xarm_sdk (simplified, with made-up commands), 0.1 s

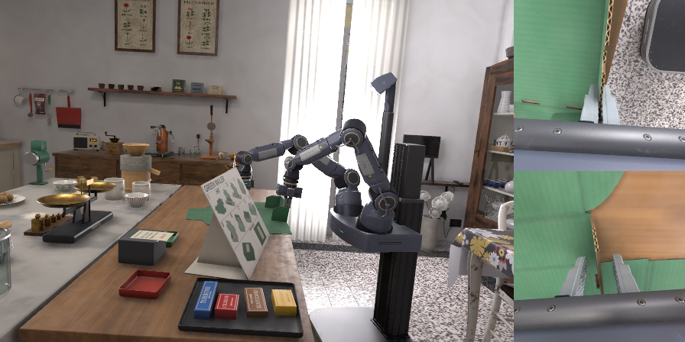R 624 -114 36, -7 1 -100, -6 -100 0, 34. L 459 65 41, 10 0 -99, -99 6 -10, 2. Base. Camera 866 1660 463, -16 -98 -15, -99 15 6
right.set_servo_cartesian([623.9, -113.7, 36.1, -179.8, 4.0, -3.6])
right.set_gripper_position(264)
left.set_servo_cartesian([459.1, 64.6, 41.1, -174.2, 0.0, -93.2])
left.set_gripper_position(19)
base.move(0.0, 0.0, 0.0)

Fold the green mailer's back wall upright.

right.set_servo_cartesian([658.6, -116.0, 30.0, -179.9, 0.1, -3.6])
right.set_gripper_position(2)
left.set_servo_cartesian([461.5, 63.2, 39.2, -180.0, -0.1, -93.7])
left.set_gripper_position(1)
base.move(0.1, 0.1, 0.0)
